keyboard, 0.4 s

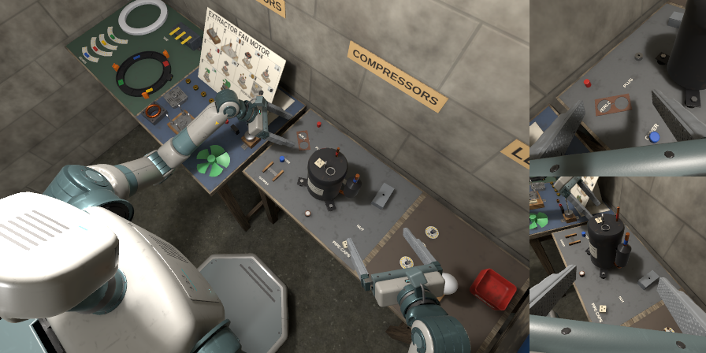R 204 767 154, -13 61 78, 99 0 16, 128. L -3 948 590, 72 69 3, 4 0 -100, 106. Base. Camera 1068, -9 91 40, 100 10 0

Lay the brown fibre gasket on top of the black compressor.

L> d25 f29 w13 q2 j1
